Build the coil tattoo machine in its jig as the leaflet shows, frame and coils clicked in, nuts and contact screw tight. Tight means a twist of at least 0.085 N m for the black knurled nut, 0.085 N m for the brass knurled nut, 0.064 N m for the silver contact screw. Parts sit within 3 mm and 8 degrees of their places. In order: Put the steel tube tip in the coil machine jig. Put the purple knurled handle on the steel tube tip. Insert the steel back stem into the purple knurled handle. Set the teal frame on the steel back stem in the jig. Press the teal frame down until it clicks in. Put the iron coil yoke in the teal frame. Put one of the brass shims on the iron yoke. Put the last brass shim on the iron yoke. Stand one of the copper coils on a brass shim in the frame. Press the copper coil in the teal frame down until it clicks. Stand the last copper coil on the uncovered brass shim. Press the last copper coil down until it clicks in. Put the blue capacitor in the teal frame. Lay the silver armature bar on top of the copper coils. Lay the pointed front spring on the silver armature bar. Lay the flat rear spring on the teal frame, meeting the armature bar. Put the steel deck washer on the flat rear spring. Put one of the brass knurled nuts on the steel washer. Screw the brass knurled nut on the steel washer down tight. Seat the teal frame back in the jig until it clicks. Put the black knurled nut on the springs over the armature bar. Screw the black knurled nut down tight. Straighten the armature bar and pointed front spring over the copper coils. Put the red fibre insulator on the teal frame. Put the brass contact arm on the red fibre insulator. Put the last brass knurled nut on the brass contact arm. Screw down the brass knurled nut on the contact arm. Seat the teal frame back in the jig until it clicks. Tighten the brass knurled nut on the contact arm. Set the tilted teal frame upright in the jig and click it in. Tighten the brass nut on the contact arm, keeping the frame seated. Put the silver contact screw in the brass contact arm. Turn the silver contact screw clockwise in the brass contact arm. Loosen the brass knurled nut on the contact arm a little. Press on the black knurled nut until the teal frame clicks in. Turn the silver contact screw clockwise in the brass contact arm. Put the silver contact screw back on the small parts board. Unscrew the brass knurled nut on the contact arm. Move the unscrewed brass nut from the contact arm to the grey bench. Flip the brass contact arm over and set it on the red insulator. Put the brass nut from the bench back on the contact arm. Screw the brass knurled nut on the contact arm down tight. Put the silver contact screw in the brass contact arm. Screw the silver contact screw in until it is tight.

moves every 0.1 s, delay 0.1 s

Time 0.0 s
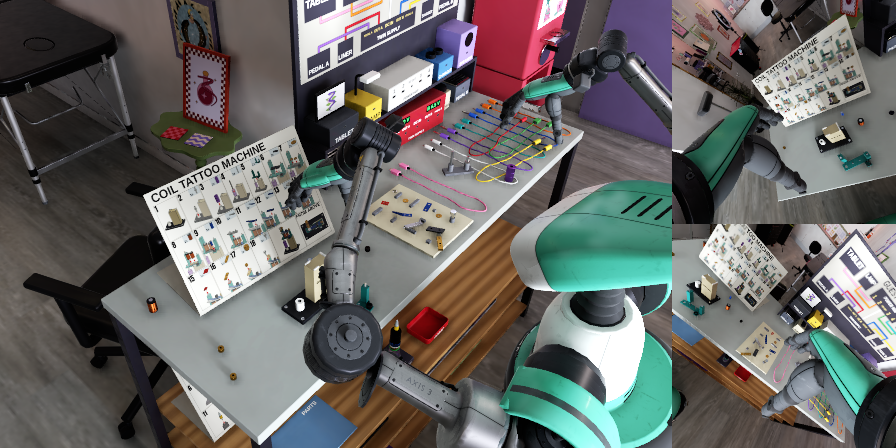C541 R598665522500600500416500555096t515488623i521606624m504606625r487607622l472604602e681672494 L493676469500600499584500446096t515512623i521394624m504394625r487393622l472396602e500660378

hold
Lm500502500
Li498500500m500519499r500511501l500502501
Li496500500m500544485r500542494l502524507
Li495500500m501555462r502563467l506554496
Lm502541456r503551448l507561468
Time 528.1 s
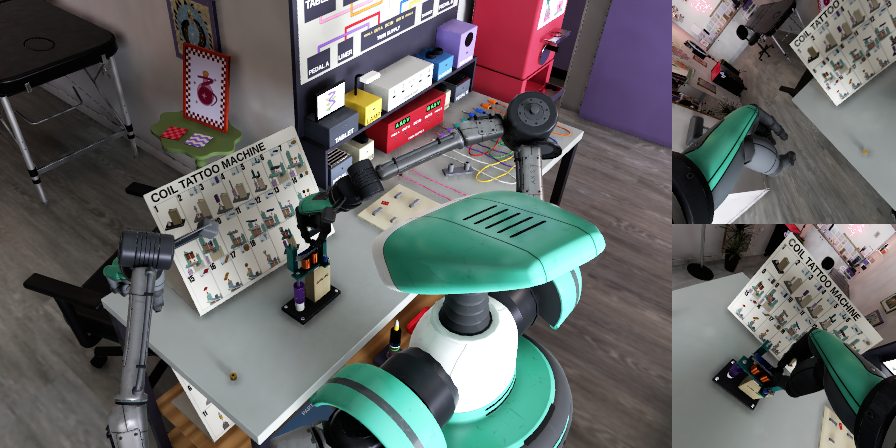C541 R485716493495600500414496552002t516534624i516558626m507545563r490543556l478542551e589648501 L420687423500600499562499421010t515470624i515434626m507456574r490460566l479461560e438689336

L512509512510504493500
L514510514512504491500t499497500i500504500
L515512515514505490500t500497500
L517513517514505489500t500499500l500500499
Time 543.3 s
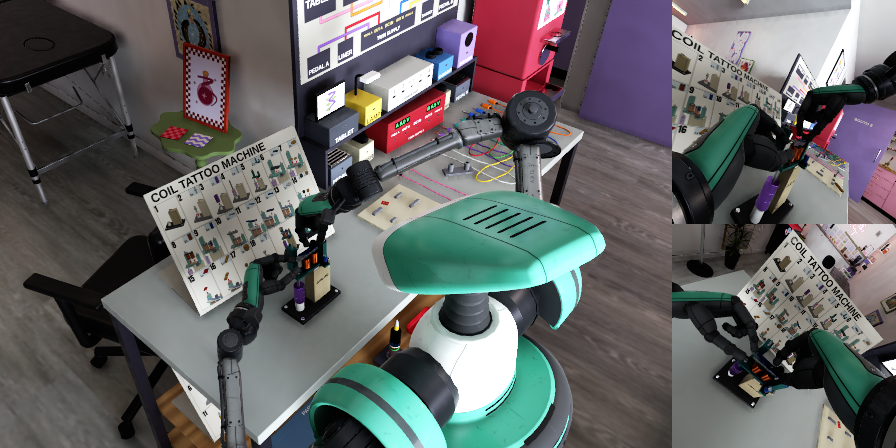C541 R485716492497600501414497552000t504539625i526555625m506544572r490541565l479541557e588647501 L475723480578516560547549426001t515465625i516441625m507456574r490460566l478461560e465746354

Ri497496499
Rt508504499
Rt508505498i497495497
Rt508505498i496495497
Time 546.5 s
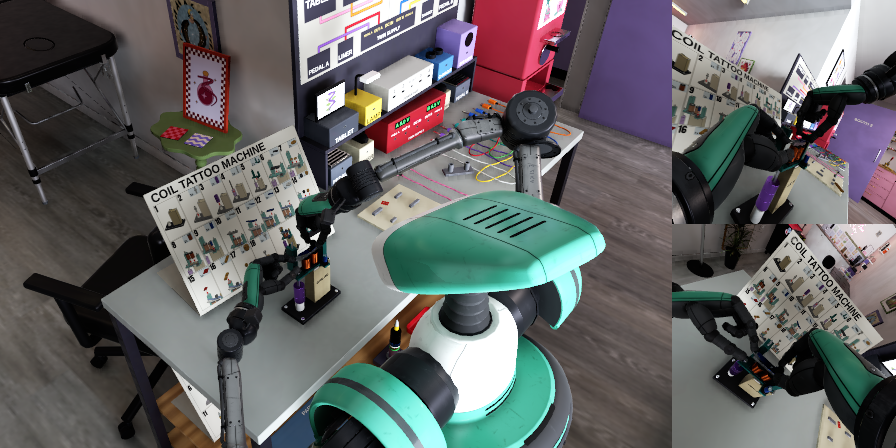C541 R485716492497600501414497552006t516532624i516562625m506544572r490541565l479541557e588647501 L475723480578516560547549426001t515465625i516441625m507456574r490460566l478461560e465746354

Rt490502500i509498500
Rt488506500i511495500
Rt492507500i507494500
Rt499507500i502493500
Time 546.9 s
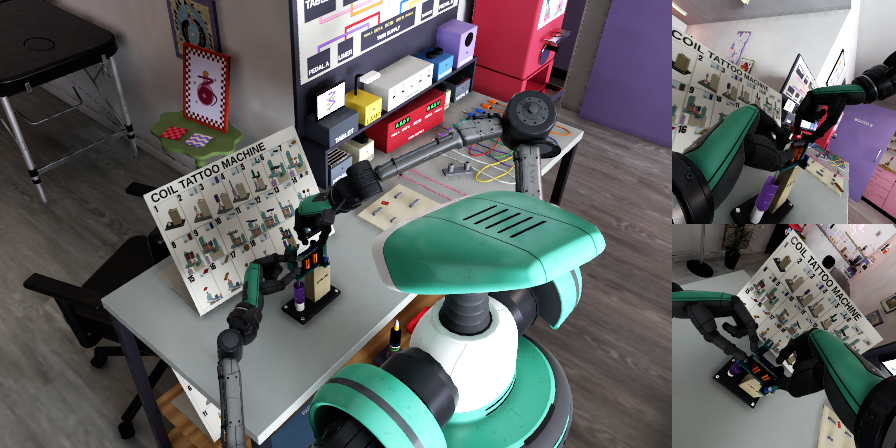C541 R485716492497600501414497552005t506533625i525561626m506544572r490541565l479541557e588647501 L475723480578516560547549426001t515465625i516441625m507456574r490460566l478461560e465746354

Rt505508499i496492498
Rt508509499i495491498
Rt507505499i496495498
Rt507504499
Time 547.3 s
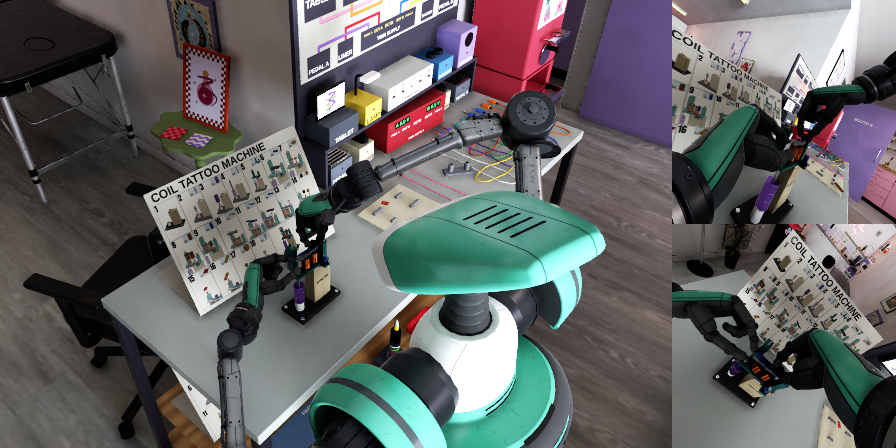C541 R485716492497600501414497552000t505540625i525555625m506544572r490541565l479541557e588647501 L475723480578516560547549426001t515465625i516441625m507456574r490460566l478461560e465746354

Rt508504499i497496498
Rt508505499i496495498
Rt508506499i496495498
Rt508506498i496494497
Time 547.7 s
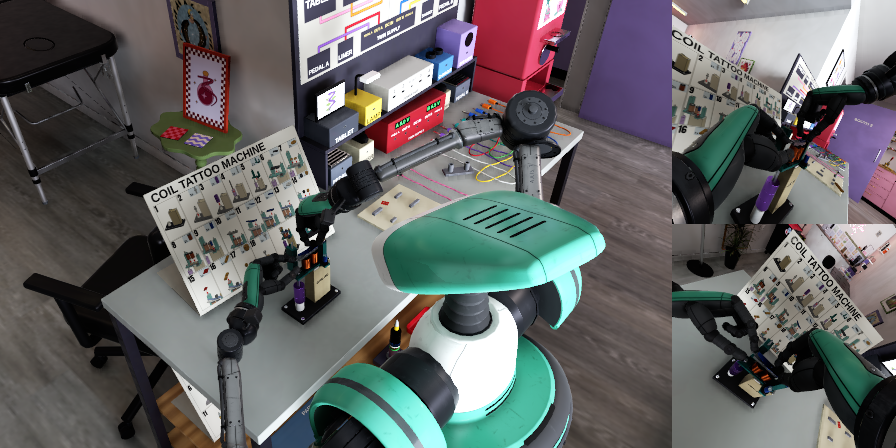C541 R485716492497600501414497552000t508537625i521557626m506544572r490541565l479541557e588647501 L475723480578516560547549426001t515465625i516441625m507456574r490460566l478461560e465746354

Rt509507497i497494497
Rt508508497i497493497
Ri499493498
Rt503500500i499502500
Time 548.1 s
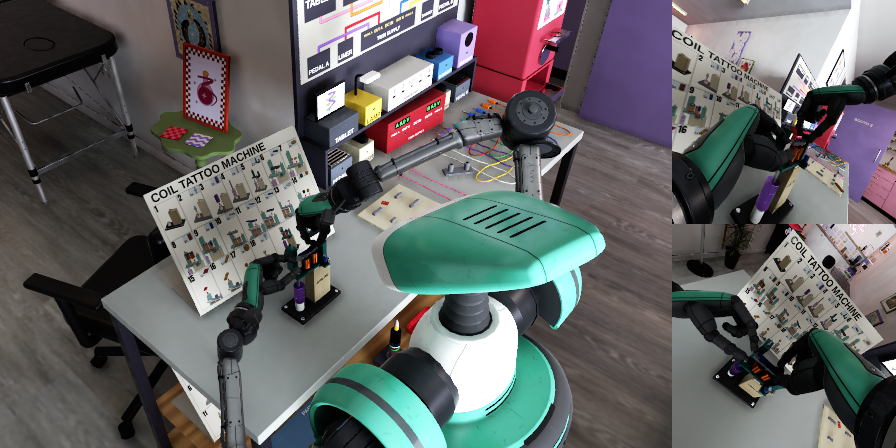C541 R485716492497600501414497552002t513535625i517558625m506544572r490541565l479541557e588647501 L475723480578516560547549426001t515465625i516441625m507456574r490460566l478461560e465746354

Rt502497500i499505500
Rt501496500
Rt497497500i503503500
Rt492500500i508500500
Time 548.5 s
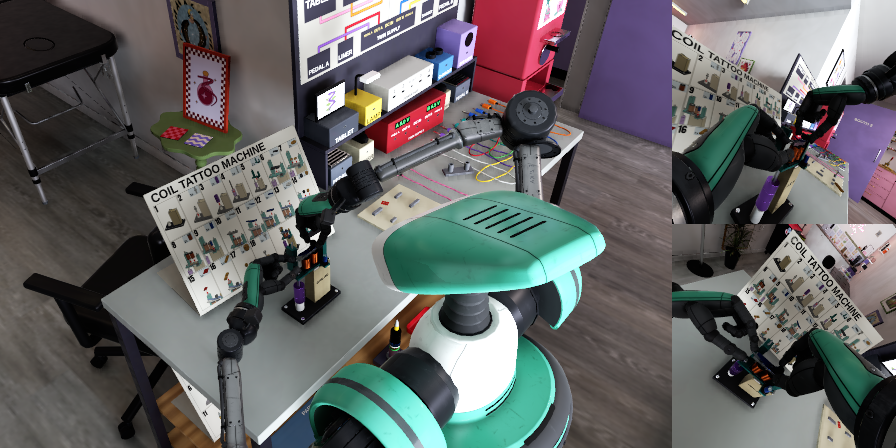C541 R485716492497600501414497552006t516532625i515562625m506544572r490541565l479541557e588647501 L475723480578516560547549426001t515465625i516441625m507456574r490460566l478461560e465746354

Rt488504500i511496500
Rt490506500i510494500
Rt496507500i504494500
Rt503508499i498492499
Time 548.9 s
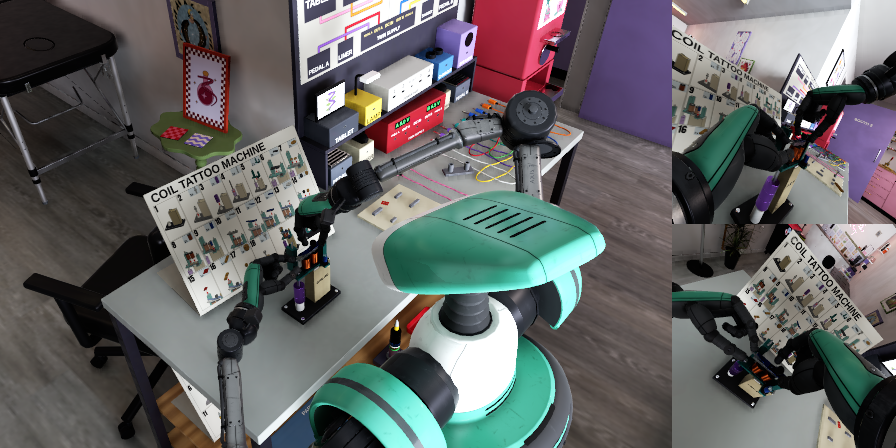C541 R485716492497600501414497552003t504534625i527560626m506544572r490541565l479541557e588647501 L475723480578516560547549426001t515465625i516441625m507456574r490460566l478461560e465746354

Rt508510499i495491498
Rt508506499i495494498
hold
Rt507504499
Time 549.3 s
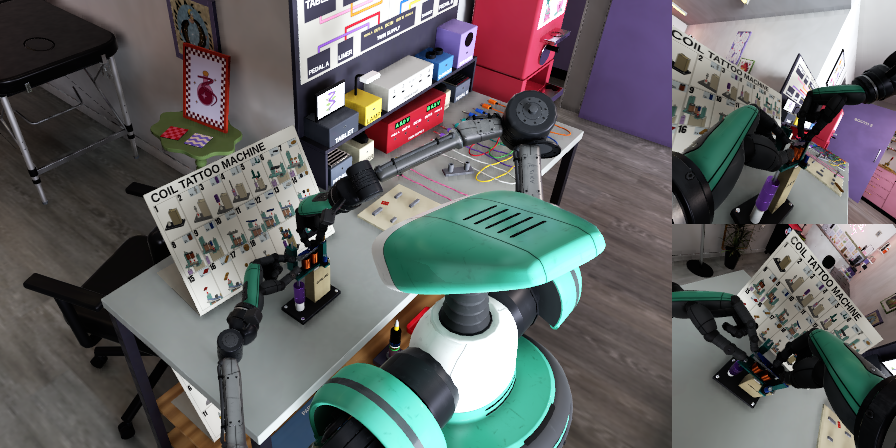C541 R485716492497600501414497552000t506540625i525554626m506544572r490541565l479541557e588647501 L475723480578516560547549426001t515465625i516441625m507456574r490460566l478461560e465746354

Rt508505499i497495498
Ri496495498
Rt509506498
Rt509507497i496494497
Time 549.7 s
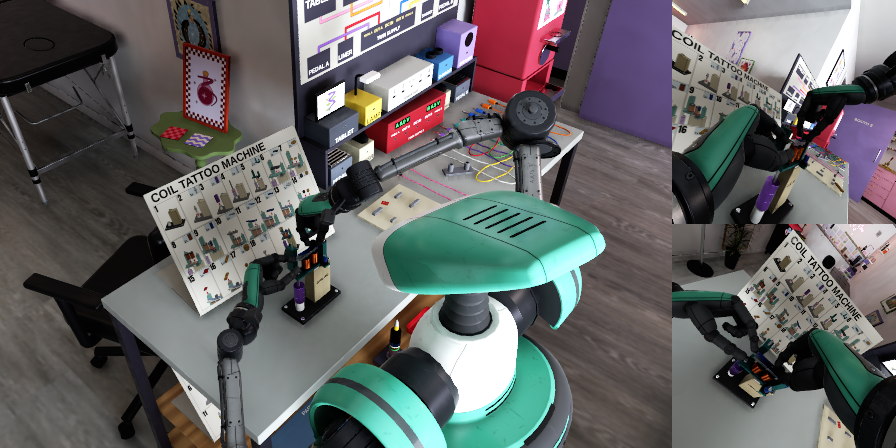C541 R485716492497600501414497552000t508537625i521557626m506544572r490541565l479541557e588647501 L475723480578516560547549426001t515465625i516441625m507456574r490460566l478461560e465746354

Rt509508497i497494497
hold
Rt503500500i498501500
Rt502498500i499503500
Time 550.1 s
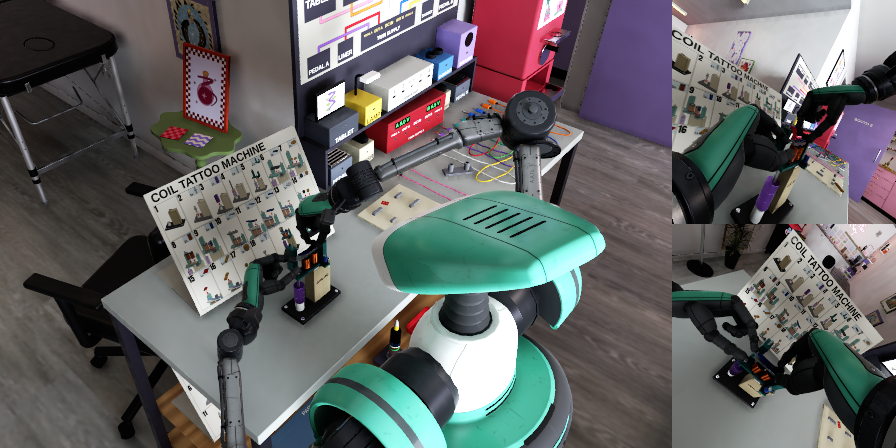C541 R485716492497600501414497552002t514535625i517559625m506544572r490541565l479541557e588647501 L475723480578516560547549426001t515465625i516441625m507456574r490460566l478461560e465746354

Rt502496500i499505500
Rt499497500i501504500
Rt494499500i506501500
Rt489503500i510497500
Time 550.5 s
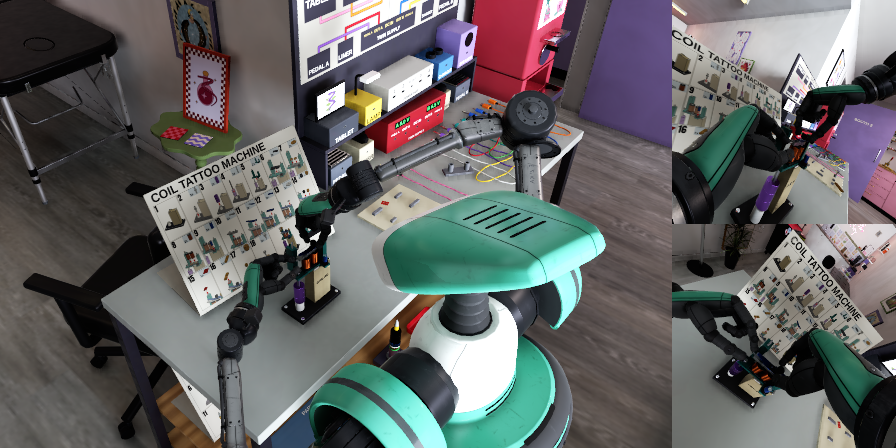C541 R485716492497600501414497552007t516531625i516563625m506544572r490541565l479541557e588647501 L475723480578516560547549426001t515465625i516441625m507456574r490460566l478461560e465746354

Rt489506500i511494500
Rt493507500i506494500
Rt500507499i500493499
Rt506509499i495492498
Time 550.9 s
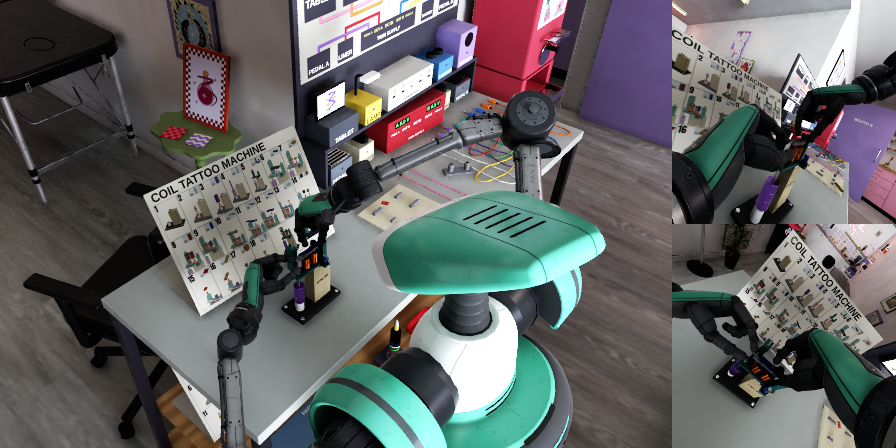C541 R485716492497600501414497552001t503535625i528558626m506544572r490541565l479541557e588647501 L475723480578516560547549426001t515465625i516441625m507456574r490460566l478461560e465746354

Rt508509499i495491498
Rt508504500i497495499
Rt508504499
Rt508504499i497496498
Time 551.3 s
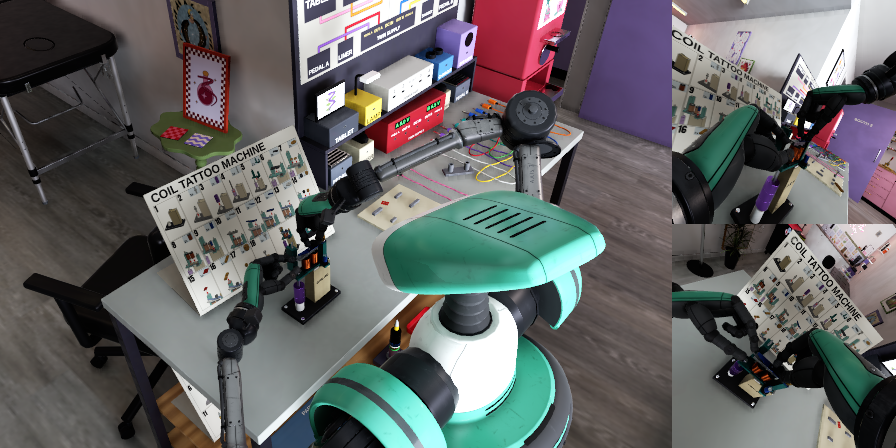C541 R485716492497600501414497552000t505540625i524555626m506544572r490541565l479541557e588647501 L475723480578516560547549426001t515465625i516441625m507456574r490460566l478461560e465746354

Rt508505498i496496497
Rt508505498i495495497
Rt509506498
Ri496494498
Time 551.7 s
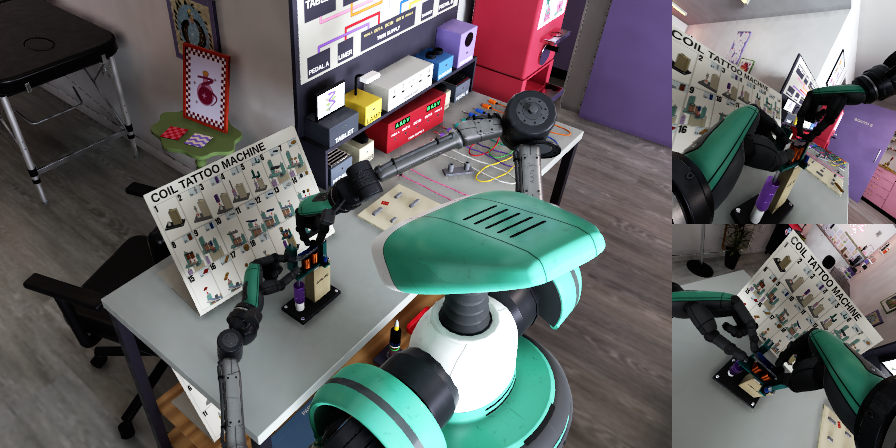C541 R485716492497600501414497552000t509537625i521557625m506544572r490541565l479541557e588647501 L475723480578516560547549426001t515465625i516441625m507456574r490460566l478461560e465746354

Rt508509498
Rt507509497
Rt503499499i499502500
Rt502496500i499505500
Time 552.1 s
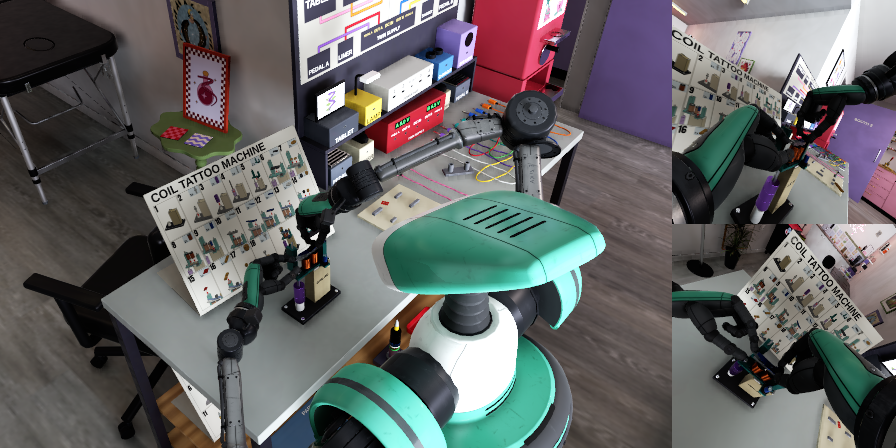C541 R485716492497600501414497552002t514535625i516559626m506544572r490541565l479541557e588647501 L475723480578516560547549426001t515465625i516441625m507456574r490460566l478461560e465746354

Rt500496500i500505500
Rt496498500i504503500
Rt491501500i509499500
Rt488505500i511495500
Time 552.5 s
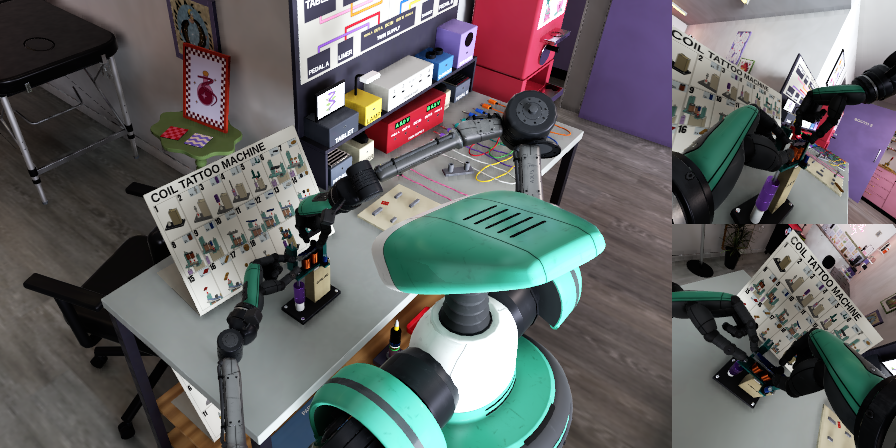C541 R485716492497600501414497552008t515531625i517563626m506544572r490541565l479541557e588647501 L475723480578516560547549426001t515465625i516441625m507456574r490460566l478461560e465746354

Rt491507500i508494500
Rt497507499i502493499
Rt504508499i497492498
Rt507509499i495491498
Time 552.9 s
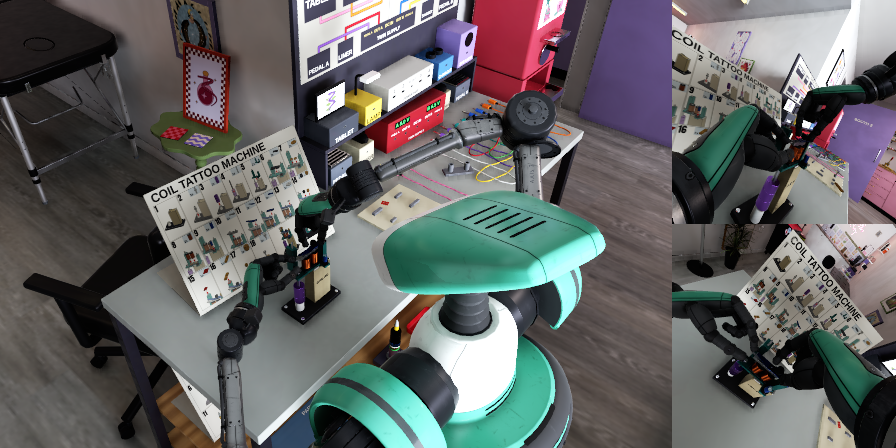C541 R485716492497600501414497552000t504538625i527556625m506544572r490541565l479541557e588647501 L475723480578516560547549426001t515465625i516441625m507456574r490460566l478461560e465746354

Rt508505500i496495499
hold
Rt508504499i497496498
Ri497495498
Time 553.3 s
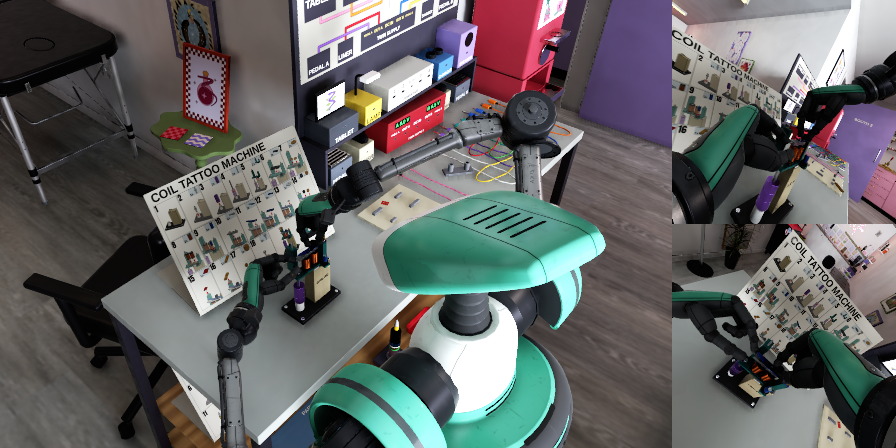C541 R485716492497600501414497552000t506539625i524555626m506544572r490541565l479541557e588647501 L475723480578516560547549426001t515465625i516441625m507456574r490460566l478461560e465746354

Rt508505498i496495497
Rt509506497i496494497
Ri496494497
Rt508508498i497493498
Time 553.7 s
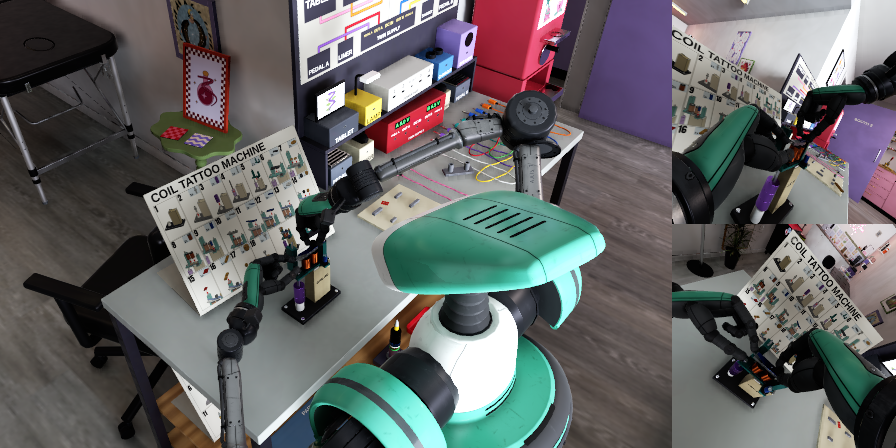C541 R485716492497600501414497552000t510535625i519558625m506544572r490541565l479541557e588647501 L475723480578516560547549426001t515465625i516441625m507456574r490460566l478461560e465746354

Rt507509498
Rt503500500i498501500
Rt502497500i499504500
Rt501496500i499505500
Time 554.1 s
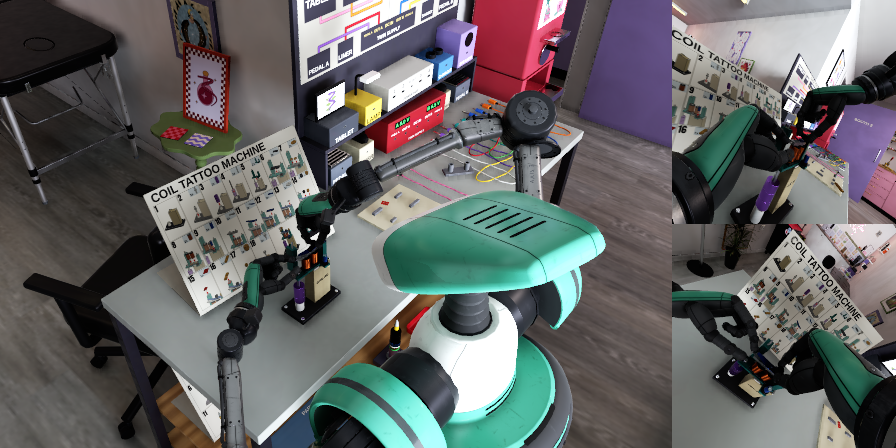C541 R485716492497600501414497552002t514534625i516559626m506544572r490541565l479541557e588647501 L475723480578516560547549426001t515465625i516441625m507456574r490460566l478461560e465746354

Rt498497500i502504500
Rt493500500i507501500
Rt489504500i511497500
Rt489506500i510494500
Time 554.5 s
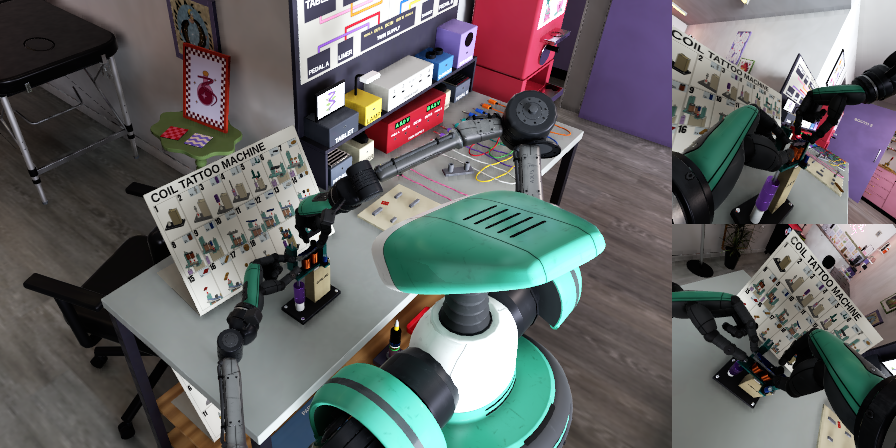C541 R485716492497600501414497552008t513531625i518563626m506544572r490541565l479541557e588647501 L475723480578516560547549426001t515465625i516441625m507456574r490460566l478461560e465746354

Rt495507499i505494499
Rt502508499i499493499
Rt507509499i496491498
Rt507508499i495492498
